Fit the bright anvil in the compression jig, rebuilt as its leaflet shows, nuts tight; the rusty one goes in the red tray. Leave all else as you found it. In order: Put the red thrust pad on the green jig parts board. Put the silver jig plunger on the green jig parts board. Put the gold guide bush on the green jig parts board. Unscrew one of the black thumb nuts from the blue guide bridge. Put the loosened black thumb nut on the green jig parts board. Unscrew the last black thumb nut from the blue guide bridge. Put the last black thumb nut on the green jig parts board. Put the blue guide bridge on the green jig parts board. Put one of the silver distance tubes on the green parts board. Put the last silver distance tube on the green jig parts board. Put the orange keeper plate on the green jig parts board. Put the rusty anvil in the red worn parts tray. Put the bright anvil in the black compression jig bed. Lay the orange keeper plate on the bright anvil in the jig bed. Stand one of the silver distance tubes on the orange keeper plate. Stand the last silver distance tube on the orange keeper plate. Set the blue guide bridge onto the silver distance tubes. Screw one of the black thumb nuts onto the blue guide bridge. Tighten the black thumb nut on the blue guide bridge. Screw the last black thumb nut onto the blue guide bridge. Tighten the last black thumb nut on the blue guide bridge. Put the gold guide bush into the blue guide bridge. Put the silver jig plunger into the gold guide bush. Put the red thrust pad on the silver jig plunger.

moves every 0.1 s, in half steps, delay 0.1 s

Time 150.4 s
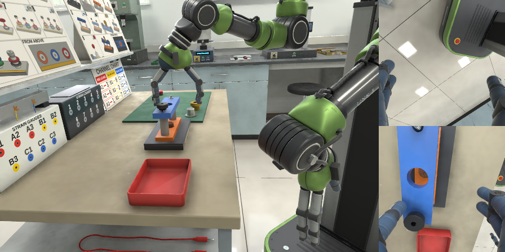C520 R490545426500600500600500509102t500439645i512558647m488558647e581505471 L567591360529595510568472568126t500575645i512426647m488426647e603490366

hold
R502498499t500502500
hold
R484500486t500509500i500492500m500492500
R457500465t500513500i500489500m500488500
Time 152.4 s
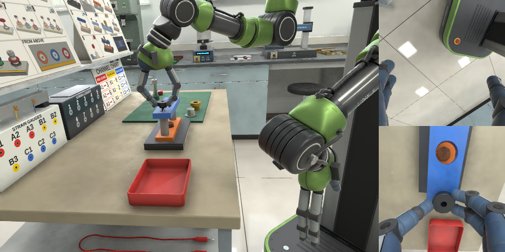C520 R480543417504600500600496509022t500481644i512521646m488519645e568502463 L567591360529595510568472568126t500575645i512426647m488426647e604491366

hold
Rm500493498
Rt500509497
hold
hold
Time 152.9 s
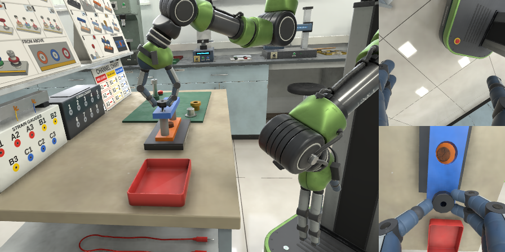C520 R480543417505600500600495509023t500480645i512521647m488519646e568502463 L567591360529595510568472568126t500575645i512426647m488426647e603491366

R503496501
hold
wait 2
R502486503
R497474511
R488470533500504500500
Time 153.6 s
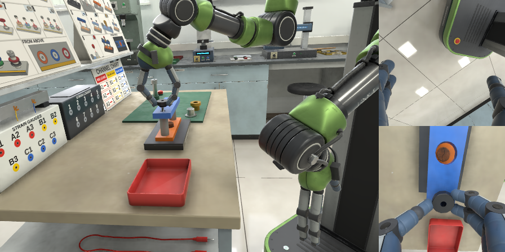C520 R480542418505600500600495509023t500480645i512521647m488519646e568502463 L567591360529595510568472568126t500575645i512426647m488426647e603491366

R474472561500510500500t500510497i500491497
R463484588500514500500t500512496i500490496m500491497
R454494605501518502500t500513495i500488496m500490496
R453508611501518502500t500514495
R453518611501518502500
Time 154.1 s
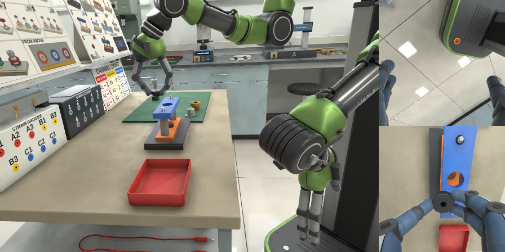C520 R474538432505600500600495501022t500480645i512521646m488519646e566502466 L567591360529595510568472568126t500575645i512426647m488426647e604491366

R455532610501518502500
R454544605501518502500
R458556601501516502500
R459562598501514502500
R461568594499514503500
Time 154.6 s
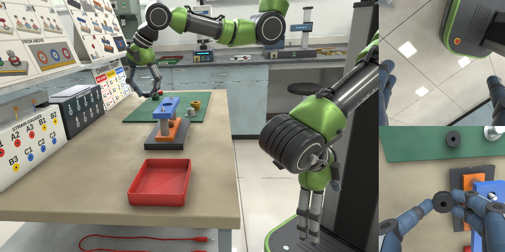C520 R463546456504600499599496487022t500480645i512521646m488519646e562501471 L567591360529595510568472568126t500575645i512426647m488426647e604491366

R460568592499516503500
R466568582499514503500
R472566569499512503500
R483556545
R493546523501504502500
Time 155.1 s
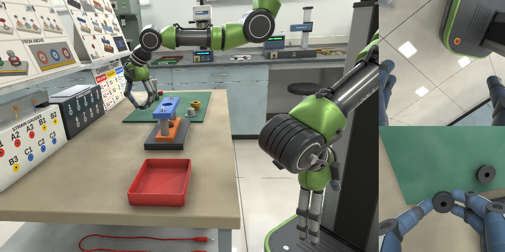C520 R454562476503600498597496477022t500480645i512521646m488519646e556499476 L567591360529595510568472568126t500575645i512426647m488426647e604491366

R499532506
R502524499
hold
hold
R503498501
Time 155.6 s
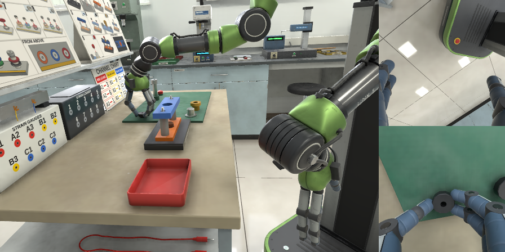C520 R453570479503600498597497475022t500480645i512521646m488519646e553498476 L567591360529595510568472568126t500575645i512426647m488426647e604491366

hold
hold
Rt500507498i500494498m500495499
R502494499t500501500i500499500m500499500
R502492499t500498500i500501500m500501500
R502488499t500497500i500503500m500503500
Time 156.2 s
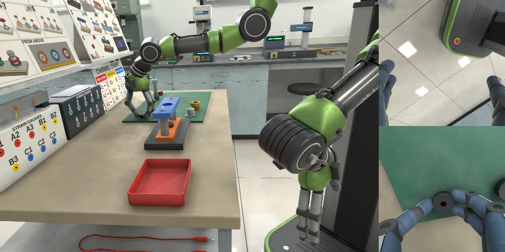C520 R453570479503600498597497475024t500479645i512522647m488520646e554498476 L567591360529595510568472568126t500575645i512426647m488426647e603491366

R503480501t500497500i500504500m500504500
R504468500t500492500i500508500m500508500
R507446493t500484500i500515500m500516500
R513424483500498500500t500483500i500515500m500517500
R526414463500496500500
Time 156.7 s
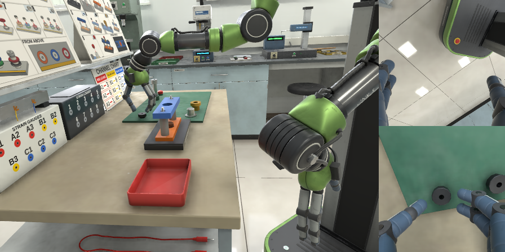C520 R453563478503600498597497475048t500467645i512533647m488532646e555499476 L567591360529595510568472568126t500575645i512426647m488426647e603491366

R542416442500494500500
R555424424500494500500
R560430414500492500500
R563438407500492500500
R567448403500490500500
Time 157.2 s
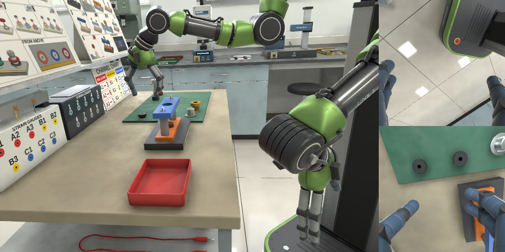C520 R463545463502600499598498480065t500458645i512541647m488541646e563502473 L567591360529595510568472568126t500575645i512426647m488426647e603491366

R569460399500490500500
R571474398500490500500
R569488402501492502500
R561498411501492502500
R545508435
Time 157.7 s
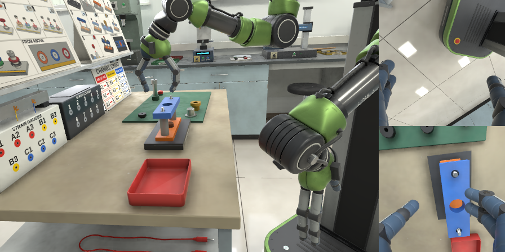C520 R478539441500600500599500487065t500458645i512541647m488541646e572504470 L567591360529595510568472568126t500575645i512426647m488426647e603491366

R527514460500496500500
R515512482
hold
hold
hold
R501506502
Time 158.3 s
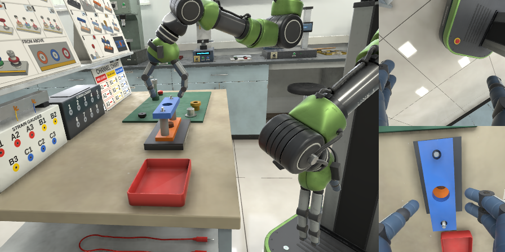C520 R482541434500600500599500489065t500458645i512541647m488541646e576504469 L567591360529595510568472568126t500575645i512426647m488426647e603491366

R500516500
R500530500
R500538500
R502536499
R503526501
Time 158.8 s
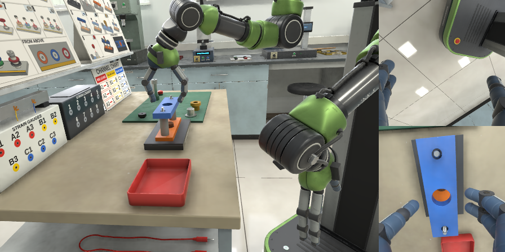C520 R482546434501600500599499489065t500458645i512541647m488541646e576505469 L567591360529595510568472568126t500575645i512426647m488426647e603491366

R503514501
hold
hold
hold
R502500499t500504500i500496500m500496500
R502502499t500512500i500488500m500488500
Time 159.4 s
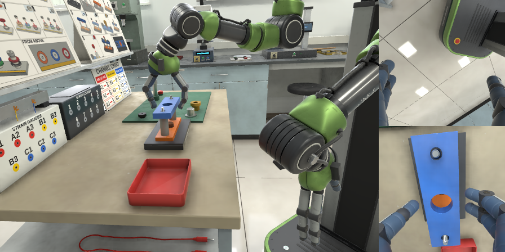C520 R482549434500600500599500489065t500458645i512541647m488541646e577505470 L567591360529595510568472568126t500575645i512426647m488426647e603491366

R502502499t500512500i500488500
Rt500511500i500488500m500488500
R503500501t500505499i500497499m500497500
R503498501t500515496i500490497m500490498
R503490501t500524491i500482494m500483495
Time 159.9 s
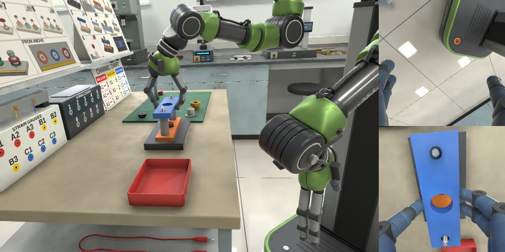C520 R482550434500600500599500489046t500468645i512531647m488531647e577505470 L567591360529595510568472568126t500575645i512426647m488426647e603491366

R503476501499500498500t500526491i500480494m500481494
R503456501t500527491i500478494m500478494
R503438501t500526491
R501424506500502500500
R499418514500504500500
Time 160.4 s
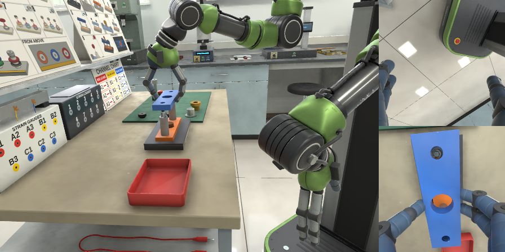C520 R482542434501600499599499489044t500470644i512531646m488531646e576505469 L567591360529595510568472568126t500575645i512426647m488426647e604491366

R496434540500514500500
R491458566502524499500
R487484594502532499500
R486504612500538500500
R486524619500540500500
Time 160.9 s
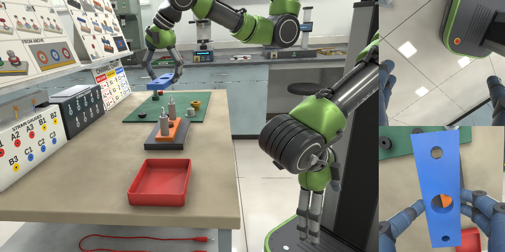C520 R480532447501600500596499474044t500470644i512531646m488531646e573504470 L567591360529595510568472568126t500575645i512426647m488426647e603491366

R487536616500540500500
R487546613502540499500
R486552612503538501500
R485554610503538501500
R487554609501538502500
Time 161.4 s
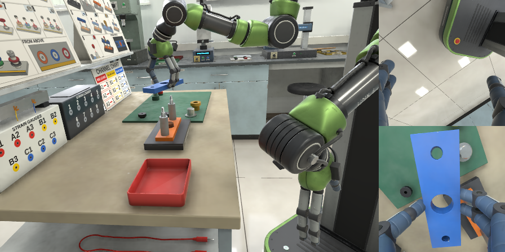C520 R476542473502600499584498445044t500470644i512531646m488531646e574505474 L567591360529595510568472568126t500575645i512426647m488426647e603491366

R487554609501538502500
R487556609501538502500
R487556609501538502500
R486554607500536500500
R489554596500532500500
